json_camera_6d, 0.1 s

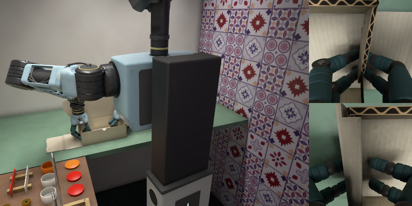R -180 152 1228, -2 93 37, -91 14 -39, 24, tips 19 -20 109, 19 20 109, -19 20 109, -19 -19 109. L -378 172 1145, -2 92 38, -91 14 -39, 0, tips 16 6 127, 19 -7 127, -19 -4 129, -19 9 130. Base. Camera 607, 1 -93 -37
{"right": {"position": [-0.180, 0.152, 1.228], "rotation": [0.409, 0.346, -0.844, -0.912, 0.137, -0.385], "gripper": 0.024, "thumb": [0.019, -0.020, 0.109], "index": [0.019, 0.020, 0.109], "middle": [-0.019, 0.020, 0.109], "ring": [-0.019, -0.019, 0.109]}, "left": {"position": [-0.378, 0.172, 1.145], "rotation": [0.412, 0.355, -0.839, -0.911, 0.140, -0.388], "gripper": 0.000, "thumb": [0.016, 0.006, 0.127], "index": [0.019, -0.007, 0.127], "middle": [-0.019, -0.004, 0.129], "ring": [-0.019, 0.009, 0.130]}, "base": [0.000, 0.000, 0.000]}

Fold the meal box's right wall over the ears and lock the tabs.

{"right": {"position": [-0.181, 0.152, 1.229], "rotation": [0.409, 0.345, -0.845, -0.913, 0.138, -0.385], "gripper": 0.024, "thumb": [0.019, -0.020, 0.109], "index": [0.019, 0.020, 0.108], "middle": [-0.019, 0.020, 0.109], "ring": [-0.019, -0.020, 0.108]}, "left": {"position": [-0.380, 0.174, 1.144], "rotation": [0.410, 0.343, -0.845, -0.912, 0.142, -0.385], "gripper": 0.000, "thumb": [0.016, -0.002, 0.123], "index": [0.019, 0.007, 0.119], "middle": [-0.019, 0.011, 0.122], "ring": [-0.019, -0.009, 0.122]}, "base": [0.000, 0.000, 0.000]}
